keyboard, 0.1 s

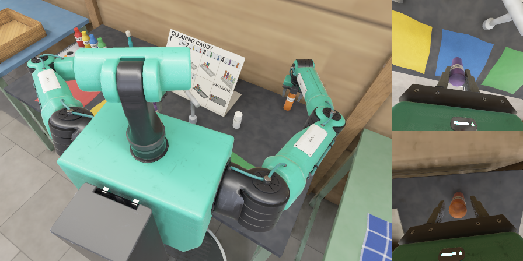R 467 926 922, 8 98 17, 90 0 -43, 64. L -171 814 750, 0 100 -1, 90 -1 -44, 35. Base. Camera 1008, 0 79 61, 100 0 0

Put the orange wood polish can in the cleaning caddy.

R> x40 L> x35
